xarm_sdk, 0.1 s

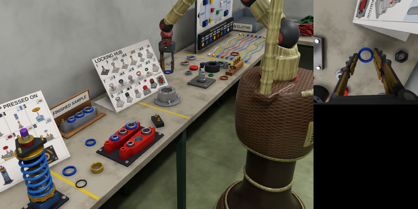R 744 47 64, -1 1 -100, 87 49 0, 46. Base. Camera -621 1229 799, 69 -54 -48, -64 -77 -5
arm.set_servo_cartesian([744.1, 47.3, 63.8, -179.9, -0.7, 119.3])
arm.set_gripper_position(296)
base.move(0.0, 0.0, 0.0)

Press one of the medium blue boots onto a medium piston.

arm.set_servo_cartesian([744.9, 47.3, 63.2, -179.9, -0.7, 119.3])
arm.set_gripper_position(257)
